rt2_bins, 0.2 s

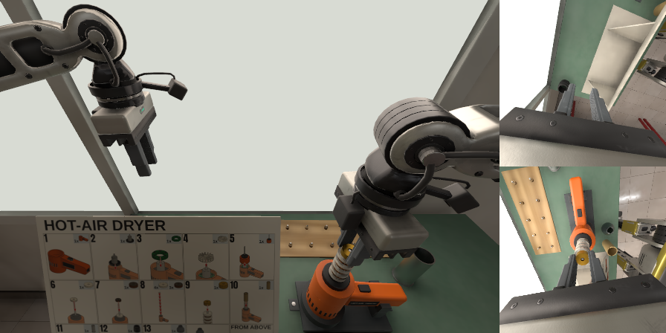R 328 -118 1057, 0 1 -100, -97 -25 0, 22. L 400 260 1131, 0 0 -100, -97 -24 0, 28. Base. Head 9 37. Camera 125 14 1362, 79 13 -61, 16 -99 0

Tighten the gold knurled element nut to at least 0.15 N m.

0 128 127 128 128 128 129 169 128 128 128 128 128 128 189 128 128 128 128 128
